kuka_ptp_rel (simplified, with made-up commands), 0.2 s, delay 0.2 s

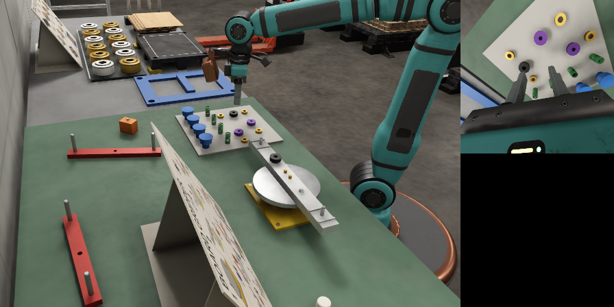R joints 36 -10 117 0 73 -12, 452 -278 87, 0 1 -100, 41 91 1, 42. Base. Camera 941 796 632, -34 -77 -54, -92 38 4

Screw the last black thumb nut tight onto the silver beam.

PTP_REL {A1 0.10, A2 0.34, A3 0.72, A4 0.01, A5 -1.14, A6 -0.47}
